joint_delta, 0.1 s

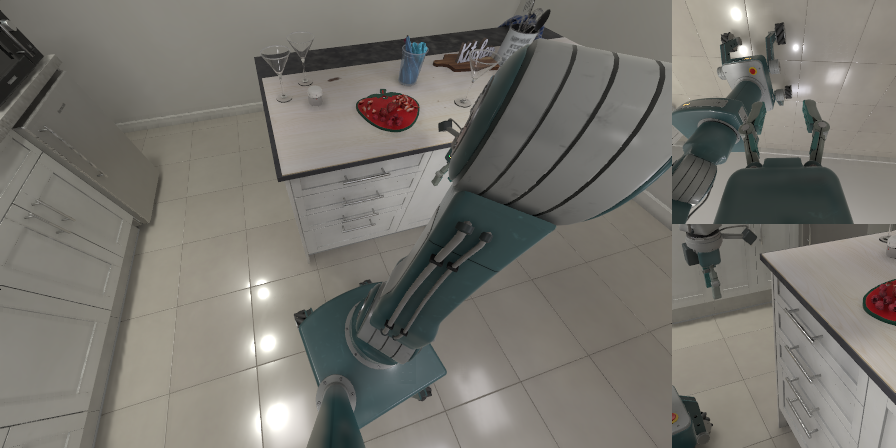R joints 55 6 115 5 61 -52, 261 -314 257, 4 7 -100, -9 -99 -7, 42. Base. Camera 3 125 708, 48 -22 -85, -42 -91 0

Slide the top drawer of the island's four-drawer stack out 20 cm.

R501535492571498526500 B500500500
